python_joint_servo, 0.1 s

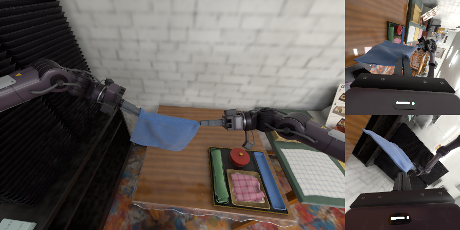R joints 76 64 -90 103 -16 47 106, 494 -71 1073, 0 98 -18, -74 12 66, 2. L joints 110 71 -108 102 -45 52 -33, 492 176 1106, 0 -85 -53, 3 -53 85, 3. Torso joints 738. Base. Head 6 44. Camera 137 9 1453, 71 8 -70, 11 -99 0
right.servo_j([1.322, 1.119, -1.563, 1.804, -0.273, 0.826, 1.850])
right.gripper.move(0.002)
left.servo_j([1.916, 1.231, -1.886, 1.782, -0.778, 0.901, -0.584])
left.gripper.move(0.003)
torso.move(0.738)
base.move(0.000, 0.000, 0.000)
head.move(0.106, 0.767)

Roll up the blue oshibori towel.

right.servo_j([1.296, 1.113, -1.542, 1.791, -0.286, 0.830, 1.984])
right.gripper.move(0.003)
left.servo_j([1.906, 1.224, -1.885, 1.773, -0.778, 0.904, -0.563])
left.gripper.move(0.004)
torso.move(0.739)
